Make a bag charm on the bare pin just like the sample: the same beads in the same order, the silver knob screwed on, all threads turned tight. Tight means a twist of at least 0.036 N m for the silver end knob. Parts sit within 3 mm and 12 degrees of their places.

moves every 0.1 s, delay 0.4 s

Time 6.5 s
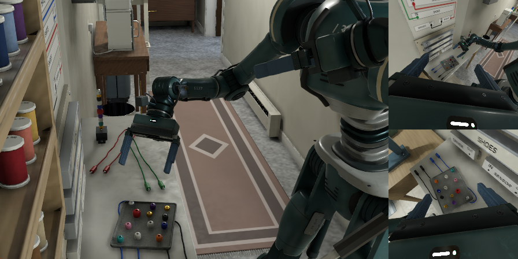C526 R469650508476571433406500533110e530627600 L533561437433544560569508572110e610598384

R503505501500490500460
R505507501501486500460e496498499
R506510502501483500460
R506511502501482500460
R506512503501481500460
R507511503501480501464
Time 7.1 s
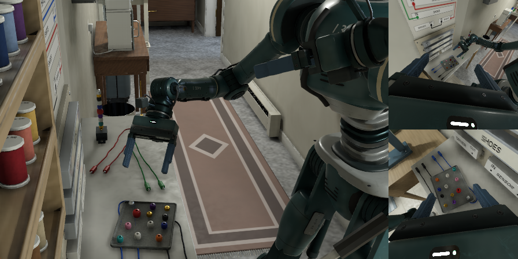C526 R470651508482571432403500526087e529627600 L533561437433544560569508572110e610598384

R507511502501480501500
R507511502501480500500
R507512503501480500500
R507511504501481500500
R507511504502481500500
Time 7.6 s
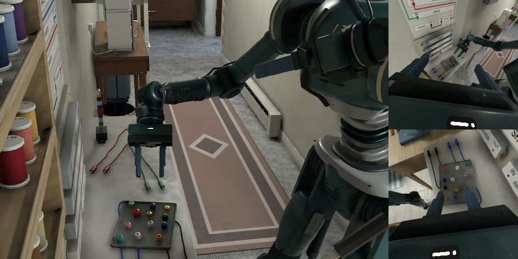C526 R473656509504572431400499493042e525625598 L533561437433544560569508572110e610598384

R506511504502481500500
R506511504501482501500
R505509504501484501500
R504506502501488500500
R502504501501493500500
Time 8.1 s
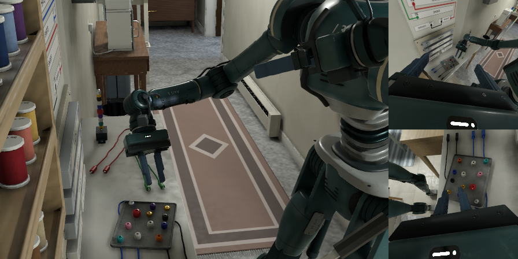C526 R476662510526573436408499462024e520623592 L533561437433544560569508572110e610598384

R501502501500497500500
R500501501
hold
hold
R503503496
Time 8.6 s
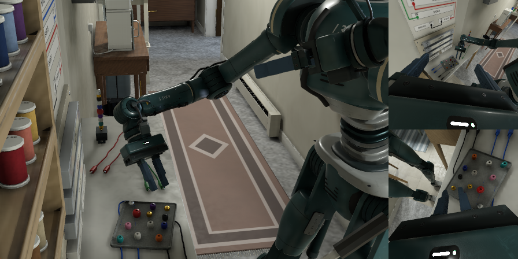C526 R479666511542574447422500437024e515622587 L533561437433544560569508572110e610598384

R507507492
R513512487
R514515485
R511517488
R505517494
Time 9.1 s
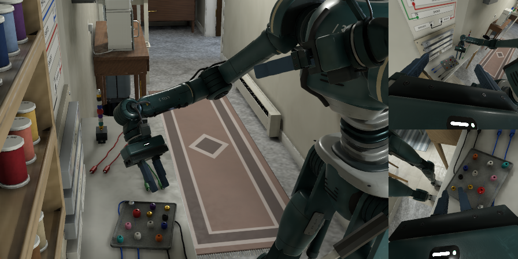C526 R480667511542574448422499437024e515622586 L533561437433544560569508572110e610598384

R502516498
R500512499
R500507500
hold
hold
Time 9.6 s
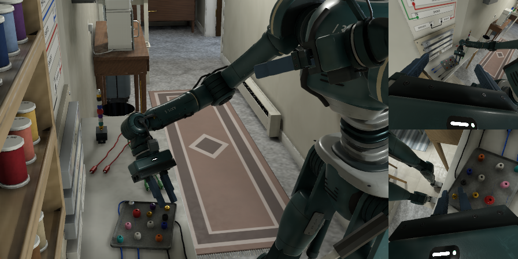C526 R485675505542574448422500437024e518625583 L533561437433544560569508572110e610598384

R500501501501500500495
hold
R500500500
R499500500500500500495
hold
R500500500500500500496
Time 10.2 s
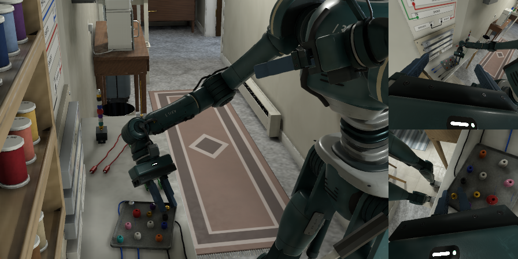C526 R485678505542574448422500437019e518626582 L533561437433544560569508572110e610598384

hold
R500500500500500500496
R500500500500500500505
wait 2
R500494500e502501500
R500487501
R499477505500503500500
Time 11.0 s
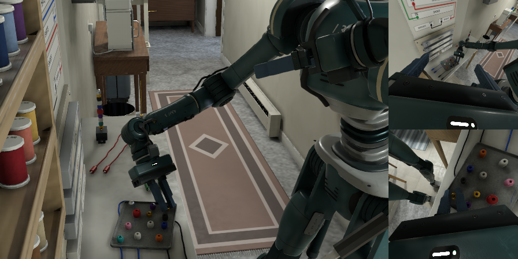C526 R485678505542574448422500437014e518626582 L533561437433544560569508572110e610598384

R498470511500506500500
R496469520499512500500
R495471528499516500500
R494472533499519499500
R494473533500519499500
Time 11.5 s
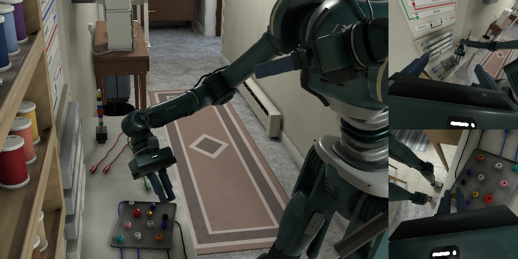C526 R484671507541575447421500439014e518625584 L533561437433544560569508572110e610598385

R493474533500519499500
R493475534500519500500e520487536
R493476536500519500500
R493478537500519499500
R492480537499519499500
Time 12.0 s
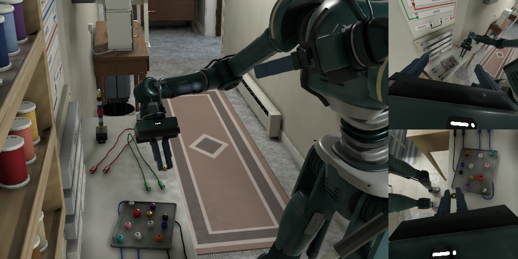C526 R482656522523574437406500466014e525621604 L533561437433544560569508572110e610598385

R493483536499519500500
R493486534500519500500
R493488532500519500500e521475524
R493490531500519500500e522475521
R493491532500519500500e523476519
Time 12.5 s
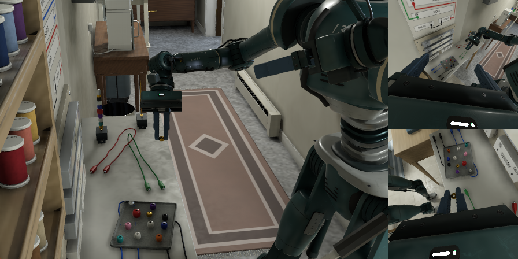C526 R478644541500574433400500501014e536611622 L533561437433544560569508572110e610598384

R493492533500519500500e523482514
R493493534500519499500e525495509
R492493535500519500500
R492493536500519500500
R493494538501519500500
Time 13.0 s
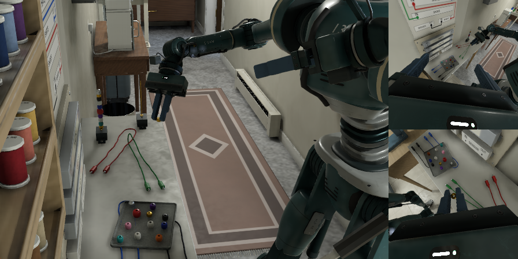C526 R474638559476574437406500535014e548598635 L533561437433543560569508572110e610598385

R493495539501519500500
R493495539500519500500
R493495539500519500500
R492495538500520500500
R493496537501520500500
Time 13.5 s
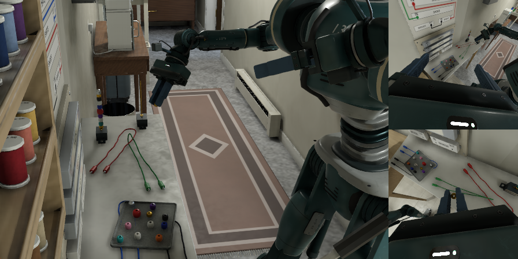C526 R471635578457574449424500565014e561600637 L533561437433544560569508572110e610598384

R494496536500519500500
R494496536500519500500
R494497536500519500500
R494497536500519499500
R495497537500519500500e503499500
